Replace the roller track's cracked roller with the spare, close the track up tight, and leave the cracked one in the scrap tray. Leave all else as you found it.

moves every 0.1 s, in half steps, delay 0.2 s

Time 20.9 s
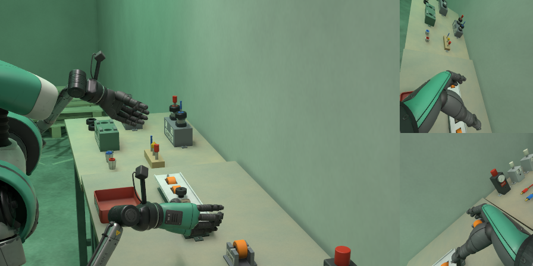C517 R498655601534525591593504464096t515488623i521606624m504606625r487607622l472604602e417694512 L458620693593535491507456410096t515512623i521394624m504394625r487393622l472396602e363650708

hold
B500503500
B502510501
B504521502
B505532504
L500504511 B506541505
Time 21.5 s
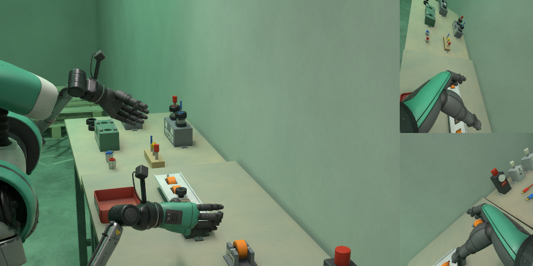C517 R498655604533524591594504465096t515488623i521606624m504606625r487607622l472604602e417694516 L458619696593535491508457410096t515512623i521394624m504394625r487393622l472396602e363650712

B508548506
B509555506
B510559506
B510562506
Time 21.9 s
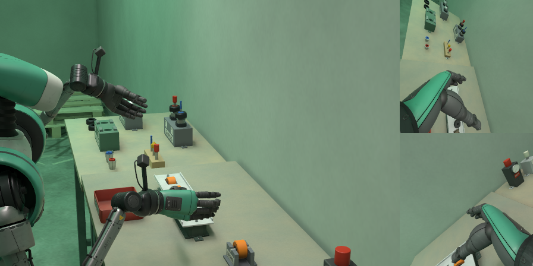C517 R496655627532524592594504466096t515488623i521606624m504606625r487607622l472604602e417694537 L455620719593535493509457410096t515512623i521394624m504394625r487393622l472396602e360650732

B510563507
B510562507
B509559507
B509554506
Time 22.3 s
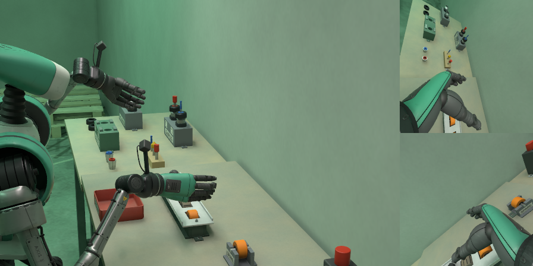C517 R494655657530525592595504468096t515488623i521606624m504606625r487607622l472604602e417694565 L450620748594535494511456411096t515512623i521394624m504394625r487393622l472396602e355650759

B508547505
B507539504
B505531504
B503521503
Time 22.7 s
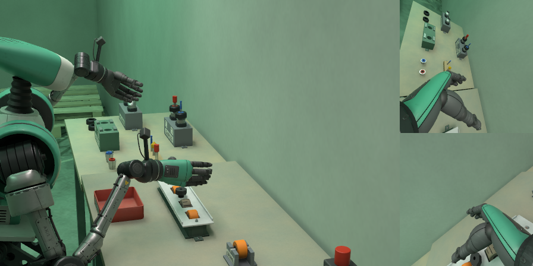C517 R492655681529525593595504470096t515488623i521606624m504606625r487607622l472604602e416694587 L447620771594535496512456411096t515512623i521394624m504394625r487393622l472396602e352650780

B501510501
hold
hold
hold
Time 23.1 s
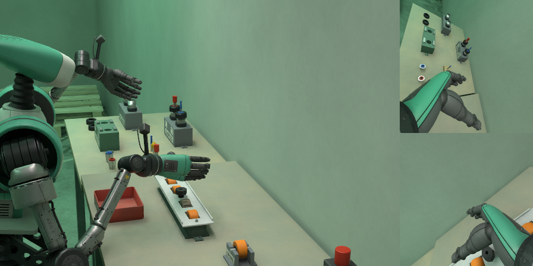C517 R491655687528525593595504470096t515488623i521606624m504606625r487607622l472604602e415694593 L445620777594535496513456411096t515512623i521394624m504394625r487393622l472396602e350650785

hold
hold
hold
hold
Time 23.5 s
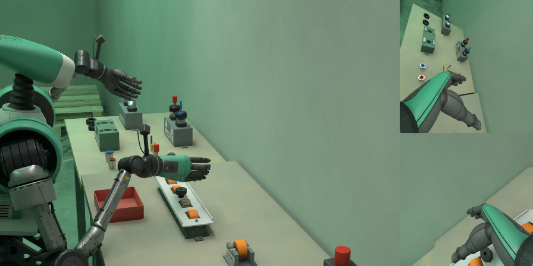C517 R491655686528525593595504470096t515488623i521606624m504606625r487607622l472604602e415694592 L446620776594535496513456411096t515512623i521394624m504394625r487393622l472396602e350650785

hold
R499490499e482504522 L499490499e509504498
R497474500e460500551 L497476500e523504493
R497456500501500499500e448486568 L496458501e532496488
